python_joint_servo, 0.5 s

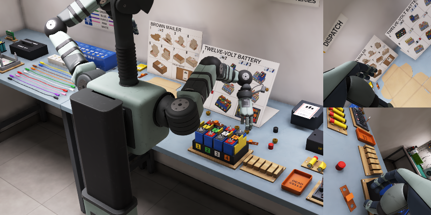R joints 104 -16 -1 53 66 -81 95, 508 -216 89, -1 -1 -100, -82 -58 2, 24, tips 13 21 104, 20 58 105, 6 58 105, -8 34 55. L joints 170 60 50 103 84 -19 -53, 434 360 400, 0 0 -100, -100 0 0, 81, tips 13 10 103, 18 -89 104, 3 -89 105, -11 -90 102. Torso joints 740. Base. Camera -886 -959 1087, 65 57 -50, 63 -77 -6
right.servo_j([1.821, -0.281, -0.020, 0.923, 1.148, -1.419, 1.667])
right.gripper.move(0.024)
right.move_thumb(0.013, 0.021, 0.104)
right.move_index(0.020, 0.058, 0.105)
right.move_middle(0.006, 0.058, 0.105)
right.move_ring(-0.008, 0.034, 0.055)
left.servo_j([2.968, 1.043, 0.879, 1.802, 1.473, -0.337, -0.922])
left.gripper.move(0.081)
left.move_thumb(0.013, 0.010, 0.103)
left.move_index(0.018, -0.089, 0.104)
left.move_middle(0.003, -0.089, 0.105)
left.move_ring(-0.011, -0.090, 0.102)
torso.move(0.740)
base.move(0.000, 0.000, 0.000)

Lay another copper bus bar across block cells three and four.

right.servo_j([1.617, -0.216, -0.161, 0.644, 1.039, -1.654, 1.914])
left.servo_j([2.969, 1.044, 0.878, 1.800, 1.474, -0.338, -0.925])
